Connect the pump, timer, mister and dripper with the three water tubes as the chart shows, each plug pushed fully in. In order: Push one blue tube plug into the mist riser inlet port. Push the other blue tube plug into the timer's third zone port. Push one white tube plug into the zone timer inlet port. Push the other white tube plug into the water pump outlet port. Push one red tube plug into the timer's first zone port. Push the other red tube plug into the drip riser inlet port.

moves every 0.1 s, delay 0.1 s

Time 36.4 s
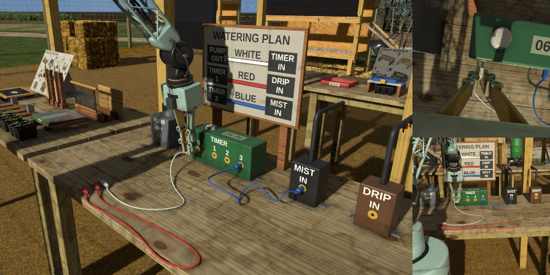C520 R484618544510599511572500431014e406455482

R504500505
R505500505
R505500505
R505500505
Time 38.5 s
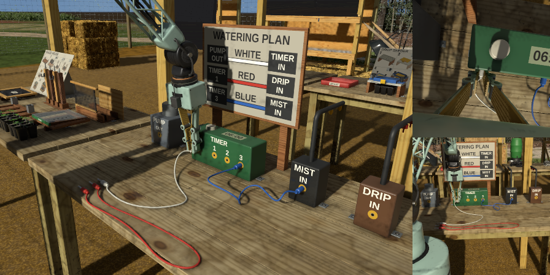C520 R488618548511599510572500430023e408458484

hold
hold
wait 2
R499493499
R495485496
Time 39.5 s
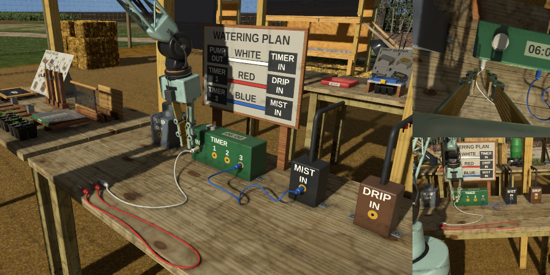C520 R480608541511599512578499438024e400444476

R458494469499473501500
R458497471499470502500
R459501474499469502500
R460503475499469502500
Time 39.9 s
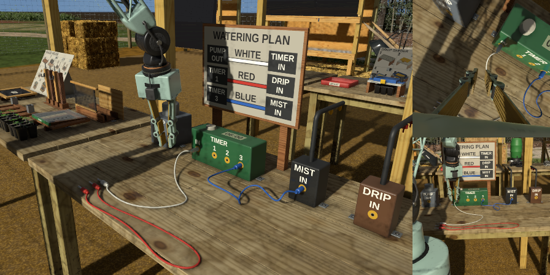C520 R462606528506599516597498474024e393432468

R461505476498469503500
R462507475498469503500
R461509475499469502500
R459510475499470502500
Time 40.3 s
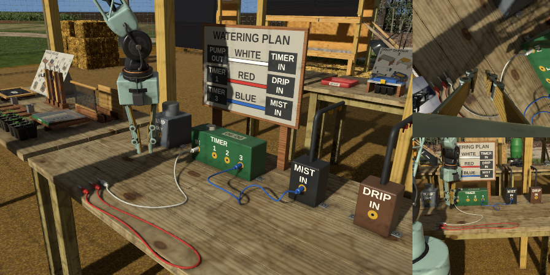C520 R447608518499599516599498515024e391428464

R459513476498471502500
R460516476498473502500
R465517478499478502500
R472516482499484502500
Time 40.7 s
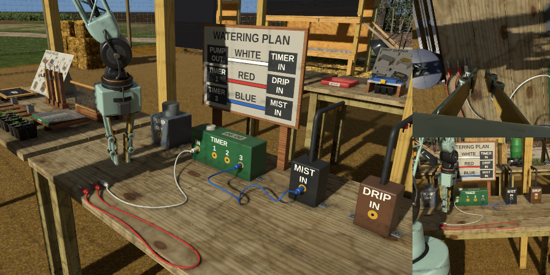C520 R427614506493599513581498558024e389426463

R481513489499490502500
R489509494499495502500
R495505497
hold
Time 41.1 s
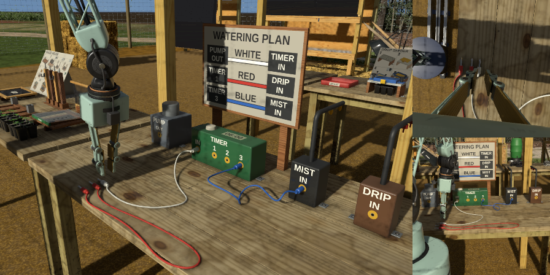C520 R420619502490599512573499568024e390427464

hold
R500500500500500500500
hold
hold
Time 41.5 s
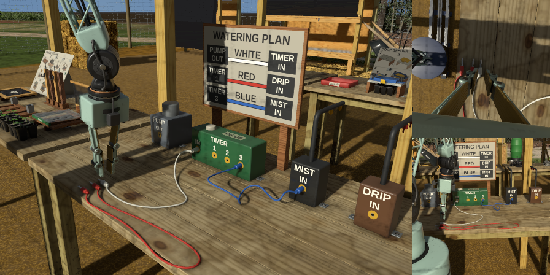C520 R420619502489599511573500568024e390427464

R501505499500499500500
R501510499
R501515500500499500500
R500517500500499500500
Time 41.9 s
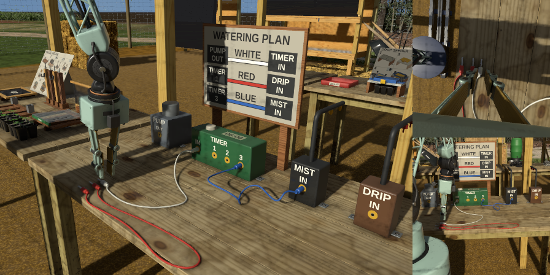C520 R420622501489599511572500569024e392430465

R500516499500499500500
R500513499
R500507500
R500505500
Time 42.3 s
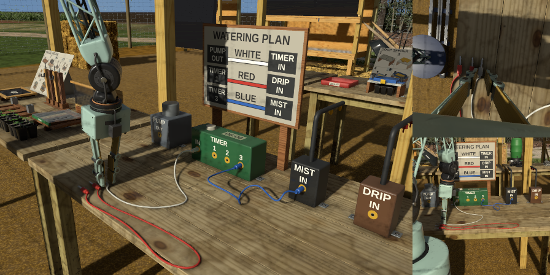C520 R420628501489599511571500570024e396434468

hold
hold
hold
R500500500500500500476
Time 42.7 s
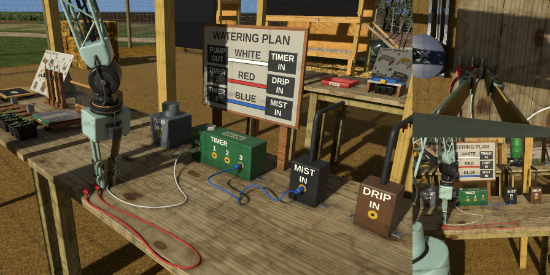C520 R420629501489599511571500570024e396435468

hold
hold
hold
hold
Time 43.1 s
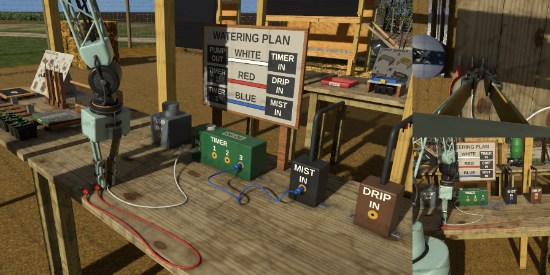C520 R420629501489599511571500570014e396435468

hold
hold
hold
R500493502
R501485504500501500500
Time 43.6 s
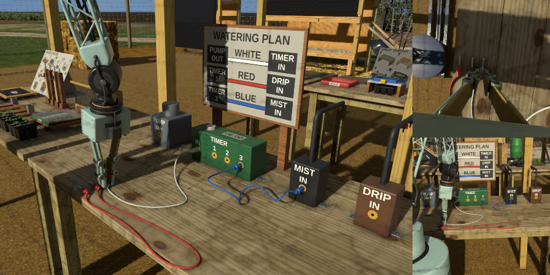C520 R420628501489599511571500570014e395434468

R502475513500506500500
R503469524500512500500
R504470535499518500500
R506476543500523500500
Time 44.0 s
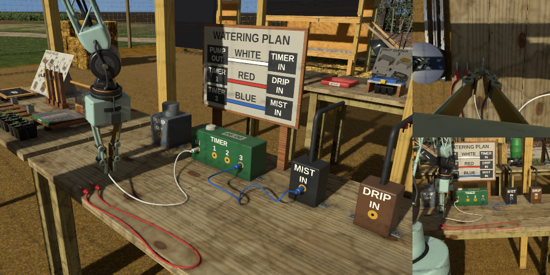C520 R421617509491599512580500560014e389429467

R507484546500526500500
R507489545501527500500
R506493544502527500500
R506496542502527499500
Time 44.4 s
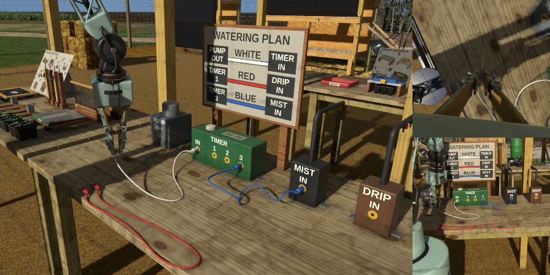C520 R424610530496599513598501520014e381427475

R506498540502527499500
R505500540501526499500
R506502539501526499500
R506503540501526499500
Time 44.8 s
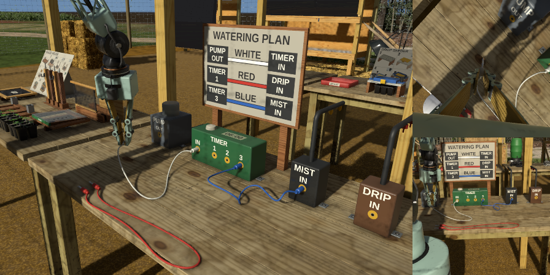C520 R427610545501599513599501484014e378430482

R507506541502526499500
R509508543502525499500
R512512542501524499500
R517515539501521499500
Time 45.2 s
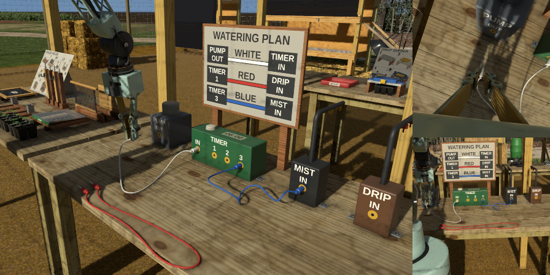C520 R430612563506599511585500448014e376437493

R519515535502516498500
R519512527502510498500
R516507518502505498500
R512504511
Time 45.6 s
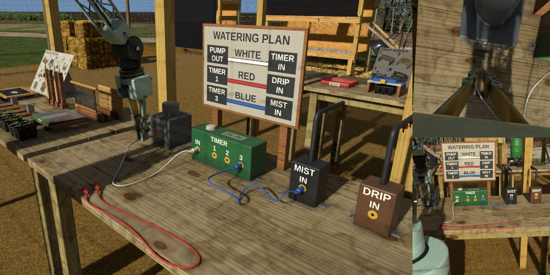C520 R439618578509599509572500431014e380451504

R506501506
R502500502
hold
hold
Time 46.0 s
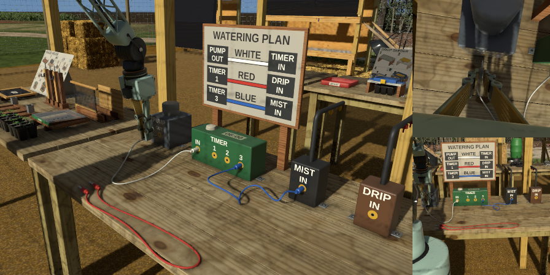C520 R440618580510599510572500431014e380452504

R501500501
R503500502
R504500503
R504500504
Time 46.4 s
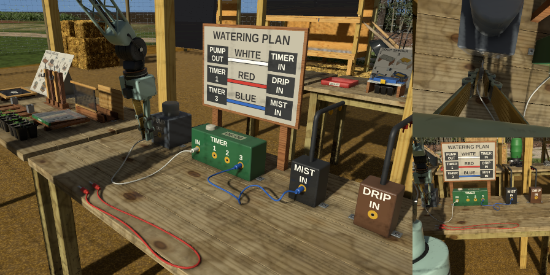C520 R441618580510599510572500431014e381452505

R504499504
R504500504
R504500504
R504500504
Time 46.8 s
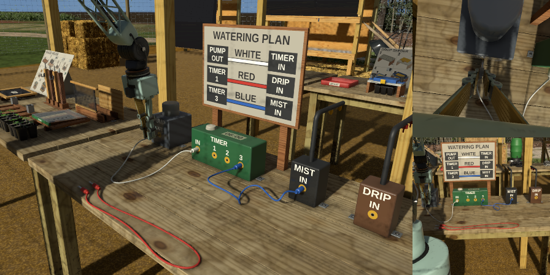C520 R443618582510599511572500431014e381454505

R504500504
R504500504
R504500504
R504501504
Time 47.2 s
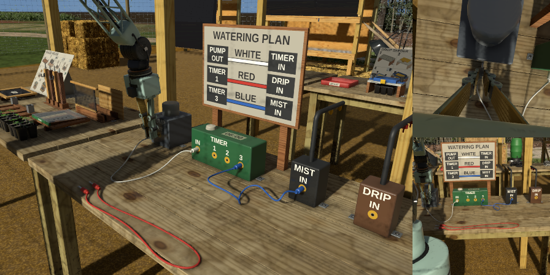C520 R444618584510599510572500431014e382455506

R505501505
R505500505
R505500505
R506501506
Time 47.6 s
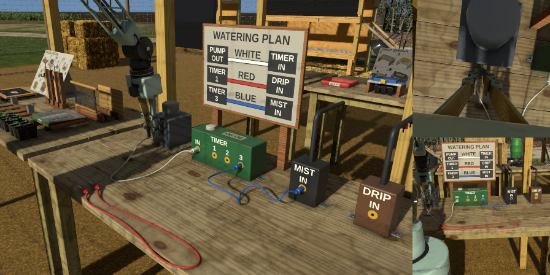C520 R446618585510599510572500431014e383457507

R507501507
R507501507
R506500506
R506500506
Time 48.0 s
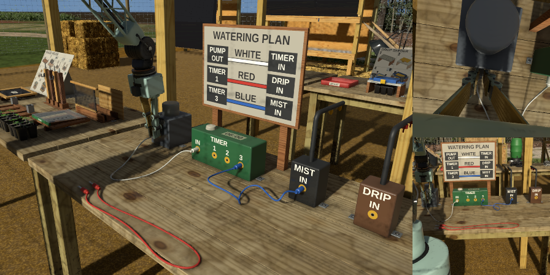C520 R447618587510599510572500431014e384458507

R506500506
hold
hold
R502500502
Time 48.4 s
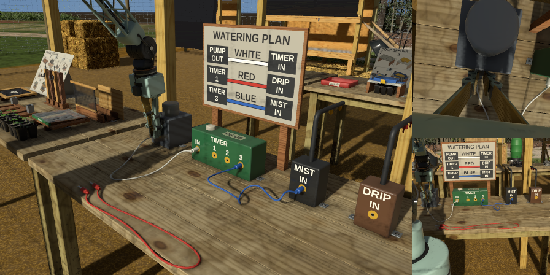C520 R447618587509599509572500431014e384459508

R500500500
R499500499
hold
hold
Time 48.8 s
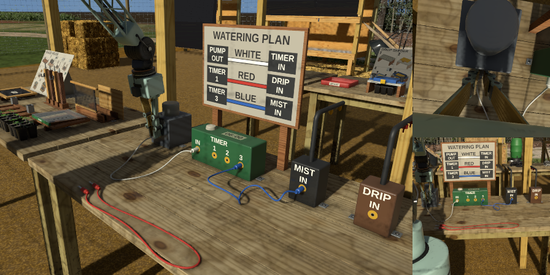C520 R447618587511599511572500431014e383458507

R500500499500500500514
hold
hold
hold
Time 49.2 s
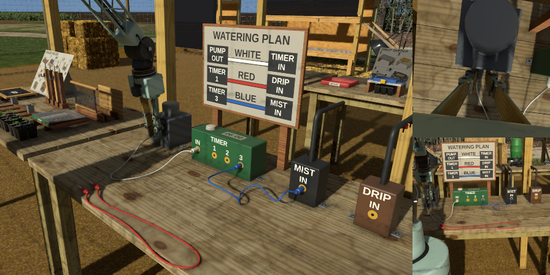C520 R447618587510599511572500431028e384458507

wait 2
R498493499
R496485495
R489477485500497500500
R482474473500494500500
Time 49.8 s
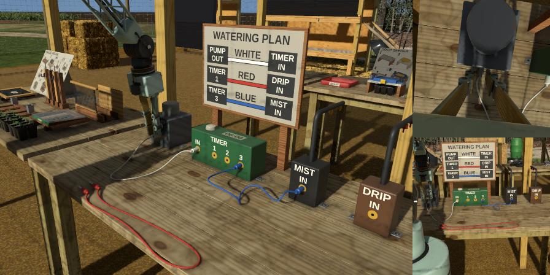C520 R446615586511599511572500431028e382455506

R478478461500488501500
R477486453499481501500
R479494449499477501500
R479497449498475501500
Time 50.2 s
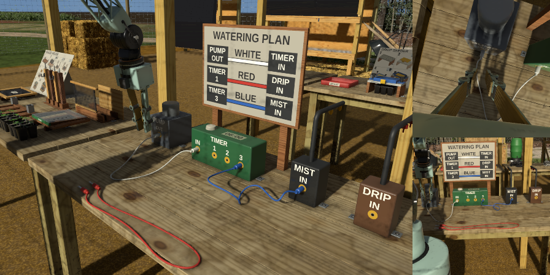C520 R437606568509599514586499449028e377436491

R483499450498473502500
R484502453498473502500
R486503455498474502500
R486505457498474502500
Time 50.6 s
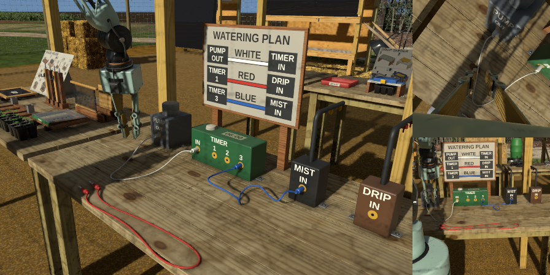C520 R429606546504599517599499486028e377428479

R487506456498473502500
R487507454498473502500
R487508453498474501500
R487510451498473501500
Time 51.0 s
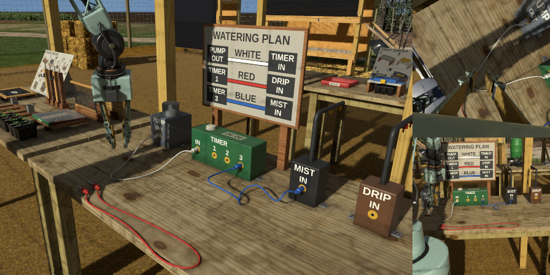C520 R424608529498599516598499521028e379425473

R487512451499474501500
R487514451499477502500
R487515455498481501500
R489515463498485501500
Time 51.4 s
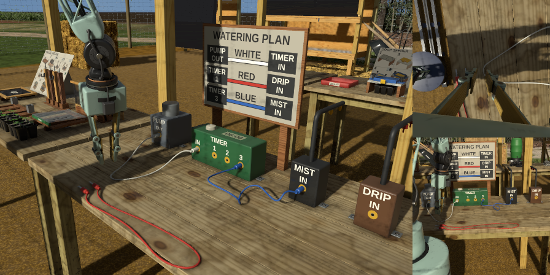C520 R418614505491599515581498559028e385423463

R492514475498490501500
R495510484498495501500
R496506492
R499503497498499500500
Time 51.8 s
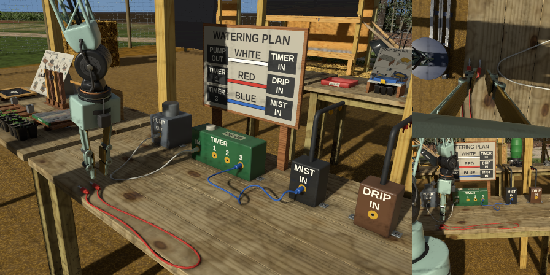C520 R415618496489599513572499569028e389425461

R500501500
hold
hold
R500503500
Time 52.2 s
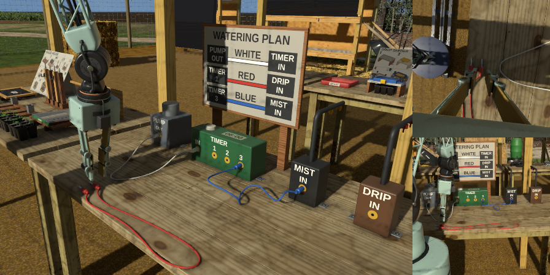C520 R415619495489599511572500569028e389425461

R500508500500499500500
R500513500
R500517500500499500500
R500517500500499500500
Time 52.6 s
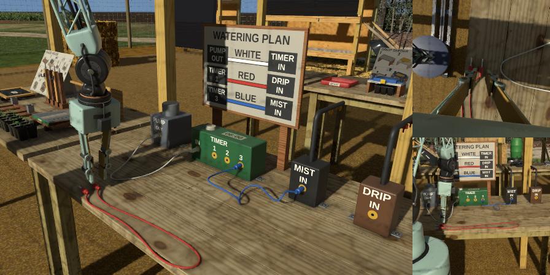C520 R415622495489599511571500570028e391428463

R500514501
R500509500
R500506500
R500503500
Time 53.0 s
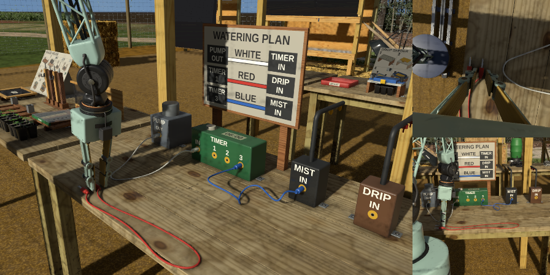C520 R415628495489599511571500571028e395433466

hold
hold
R500499500500500500472
hold
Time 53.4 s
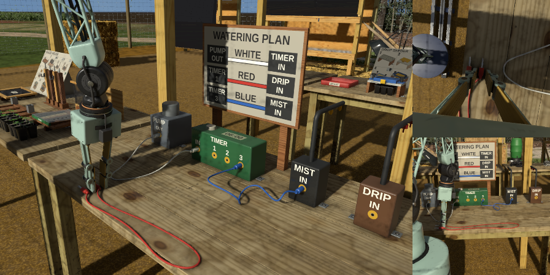C520 R415629495489599511571500571028e395433466

hold
hold
hold
hold
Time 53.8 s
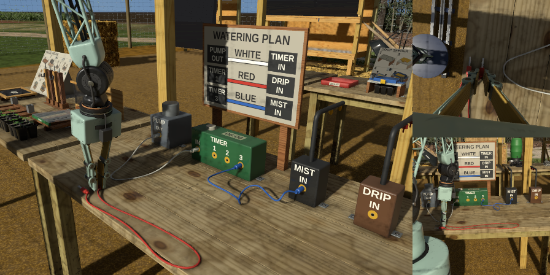C520 R415629495489599511571500571014e395433466

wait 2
R502494501
R506487504500501500500
R515479513500506500500
R526476522500511500500
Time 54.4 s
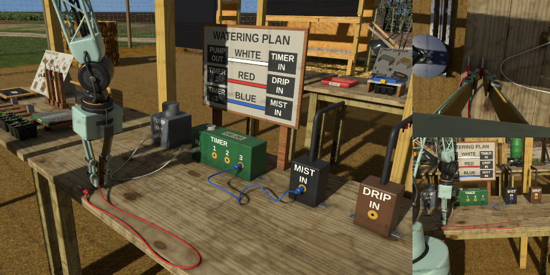C520 R418623498490599512573500568014e392430464

R535476527500518500500
R540479528500523500500
R541484527501526500500
R542487525501528499500
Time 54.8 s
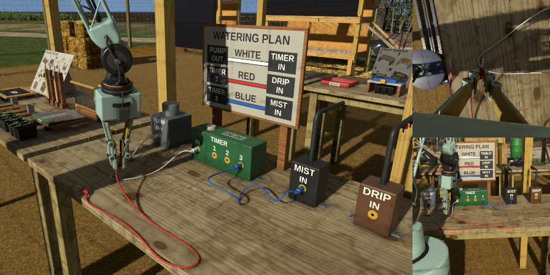C520 R434614510492599513591502541014e392429464

R543489522501529498500
R543491519501529498500
R544495515501529498500
R545497511501529498500
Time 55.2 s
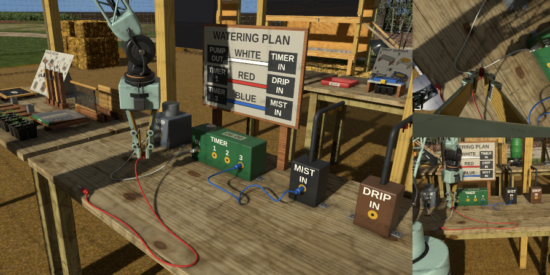C520 R451610517498599514600502504014e394431465

R547499506501529498500
R548501502501529497500
R550506497500529498500
R550509495500527498500
